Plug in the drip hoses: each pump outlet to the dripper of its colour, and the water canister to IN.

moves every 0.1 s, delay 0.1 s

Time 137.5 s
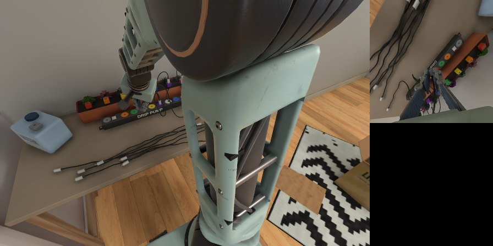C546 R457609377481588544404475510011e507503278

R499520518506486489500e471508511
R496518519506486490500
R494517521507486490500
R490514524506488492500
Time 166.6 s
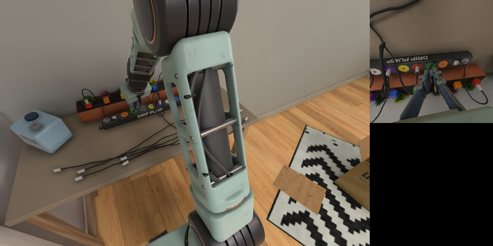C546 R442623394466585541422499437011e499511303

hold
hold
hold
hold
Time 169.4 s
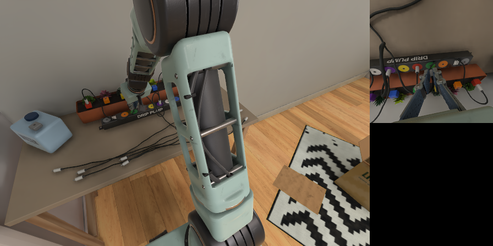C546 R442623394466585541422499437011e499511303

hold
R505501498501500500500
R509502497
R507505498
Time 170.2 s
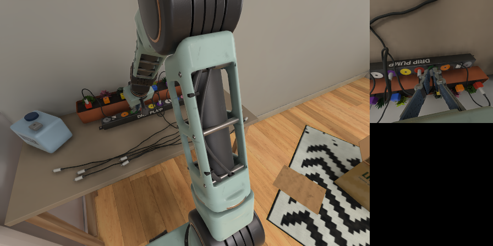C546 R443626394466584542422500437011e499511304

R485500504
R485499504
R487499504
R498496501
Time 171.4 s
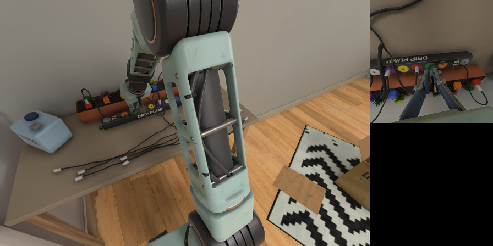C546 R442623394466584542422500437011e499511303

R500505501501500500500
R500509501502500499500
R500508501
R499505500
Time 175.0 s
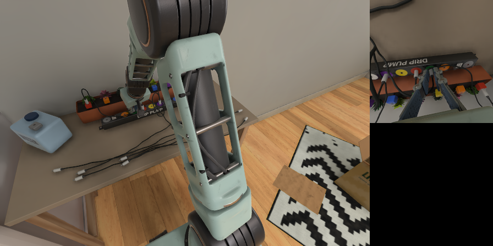C546 R440626396468584543421501439016e496512304

hold
hold
R501499500500500500484
hold
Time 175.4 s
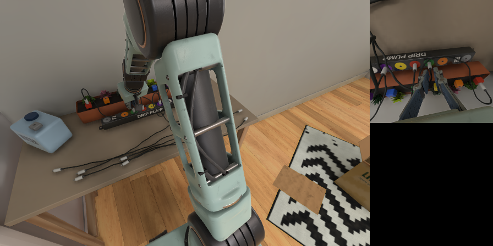C546 R439623397468584543421501439016e496512304

R500500500
hold
hold
R500502500e496500499
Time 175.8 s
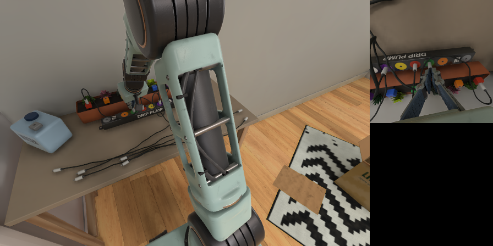C546 R439623397468584543421501439005e496512304

R500505500499500500500
R500508500499500499500
R500510499499501499500
R500511498498507499500
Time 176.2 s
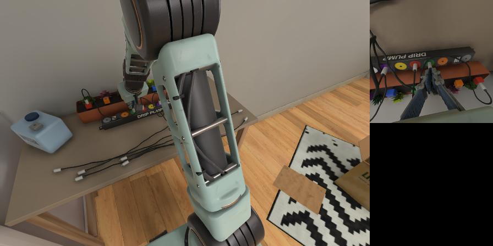C546 R439624398468584543421501439005e494513305

R500511498498513499500
R499510498498510499500
hold
hold
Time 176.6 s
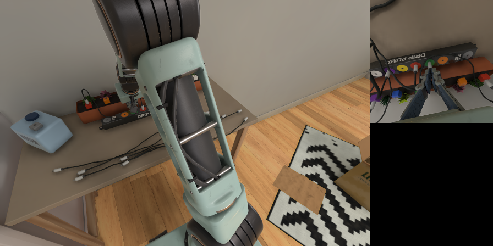C546 R439624398474584547413501450005e489513301

R500505499
R500500500
R500499500499500499500
hold
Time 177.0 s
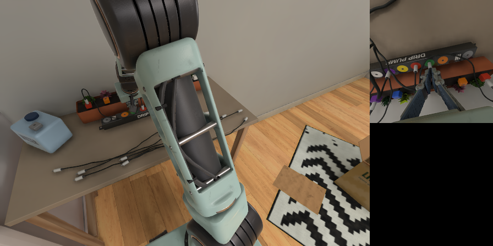C546 R439624397474585545413501450006e489513300

hold
R500499500500500500518
hold
hold
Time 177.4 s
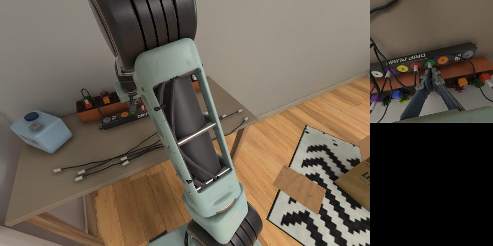C546 R439624397475585545413501450009e488513300

hold
R501498499
R503489494500499500500
R507479489500497499500
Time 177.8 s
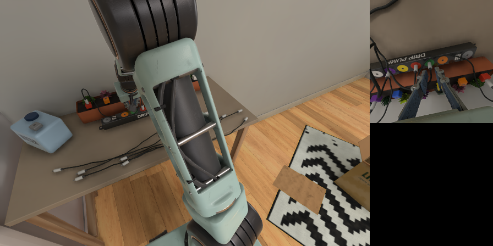C546 R439623397475585545413501450024e489513300

R509476489500492495500
R509479490499487492500
R509481492499484490500
R511482493499483490500
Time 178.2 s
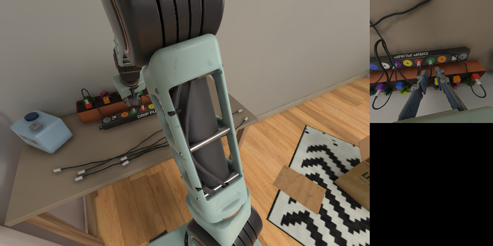C546 R442614393475587542420506440024e495509295

R512482494499483490500
R515484495500484490500
R517485497500484490500
R518487498500484489500
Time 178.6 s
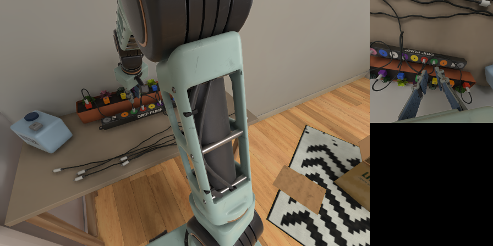C546 R448606390478591535440516422024e499507292

R520489500501484489500
R522491501502484490500
R523493502502484490500
R523494503502484489500
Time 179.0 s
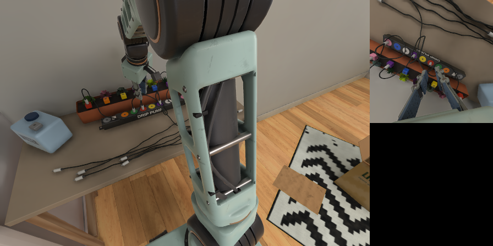C546 R457601390484593532464525410024e502506291

R524495504502485489500
R525495505503485488500
R526497505503485488500
R527498506504485488500
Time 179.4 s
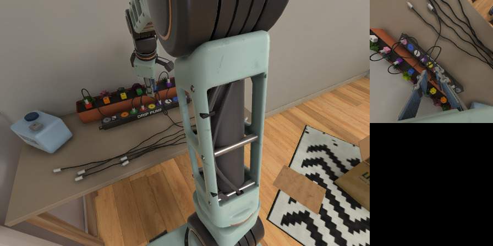C546 R467598391492594532491532406024e504505290

R529498507504486488500
R529498507505486487500
R531500507505487486500
R532500508505488486500
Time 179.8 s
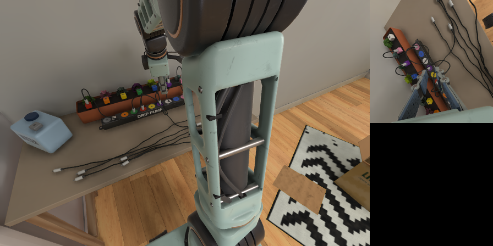C546 R481597394503592538523537410024e507504288

R533501509505489486500
R534501509506489485500
R536503509506491484500
R538504510506493483500
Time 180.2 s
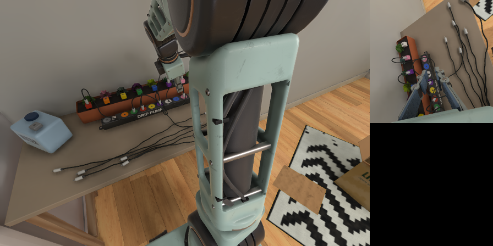C546 R495598398513588546543536417024e509504287

R539506512506495482500
R538507512505496482500
R538509513504498482500
R540511513504500481500
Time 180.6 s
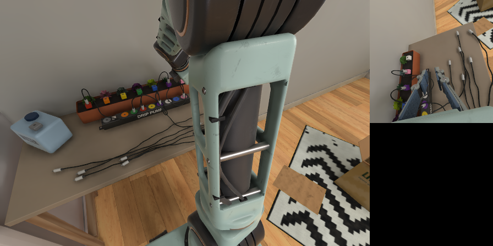C546 R512600402531578554560529425024e508504288

R539515513503501481500e477510523
R535520512501503481500e471515528
R526529508500504481500
R516538502500504482508
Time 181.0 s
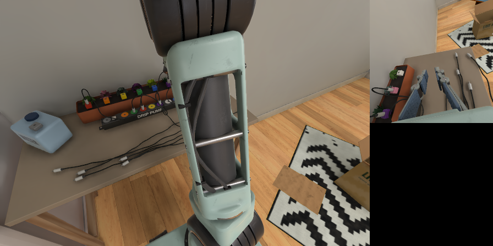C546 R530608408555563556565511425024e495511302

R499543493500503487500
R485544486500502494500
R480538483500501498500
R483527485
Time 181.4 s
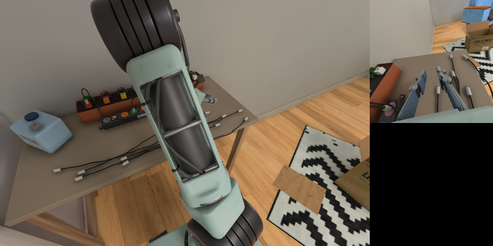C546 R530624405566553554563500422032e483520310

R490515491
hold
hold
hold
